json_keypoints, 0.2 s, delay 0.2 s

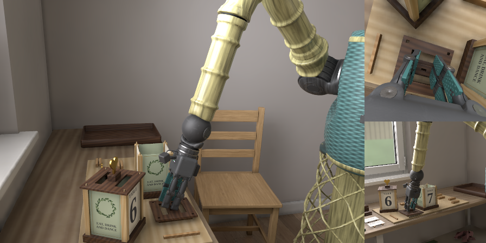R 717 -394 802, 33 -14 -94, -55 -83 -7, 31. Base. Camera 1324 176 1275, -73 -63 -26, -66 75 3
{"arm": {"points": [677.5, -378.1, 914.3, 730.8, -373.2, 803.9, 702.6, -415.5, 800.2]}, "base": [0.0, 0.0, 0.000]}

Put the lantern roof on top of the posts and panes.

{"arm": {"points": [677.1, -377.6, 979.4, 728.2, -376.0, 868.8, 704.5, -411.7, 865.6]}}
